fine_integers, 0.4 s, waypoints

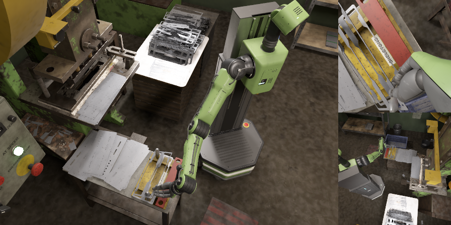R 412 -656 699, -33 -87 -37, -2 40 -92, 0, tips 14 42 124, 19 55 125, 3 50 125, -12 45 119. Base. Camera 909 -744 1978, -58 17 -79, 27 96 1
41225,-65614,69930,-2418,-23711,15567,0,1441,4159,12397,1919,5451,12509,338,5001,12483,-1175,4484,11891,0,0,0

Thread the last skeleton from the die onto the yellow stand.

41865,-63900,71747,-2409,-23739,15559,640,1444,3472,12398,1925,6103,12503,311,5802,12476,-1178,5116,11898,-12,0,-2
